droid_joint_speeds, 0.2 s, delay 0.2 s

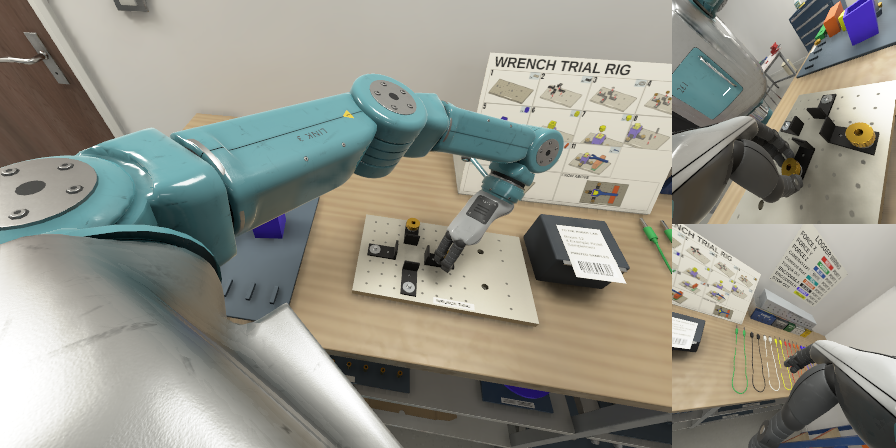R joints 144 50 -124 100 94 -65 46, 537 -279 345, 1 1 -100, 100 0 1, 96, tips 15 -12 123, 21 106 124, 4 106 125. L joints 87 12 -107 42 122 -104 -144, 482 170 39, -5 -1 -100, 99 14 -5, 23, tips 17 -28 124, 24 -66 125, 7 -65 125. Torso joints 346. Base. Head 50 50. Camera 105 59 518, 42 49 -76, 76 -65 0

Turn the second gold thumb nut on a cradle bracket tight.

[0.00, 0.00, 0.00, -0.01, 0.01, -0.01, -0.01, 0.00, 0.000, 0.000, 0.000, 0.000, 0.000, 0.000, 0.000, 0.000, 0.000, 0.05, 0.86, 0.14, 1.01, 0.46, 1.15, 1.72, 0.69, -0.005, 0.010, -0.004, 0.000, -0.008, 0.000, 0.000, -0.014, -0.001, -0.004, 0.000, 0.000, 0.00, 0.00, 0.00]
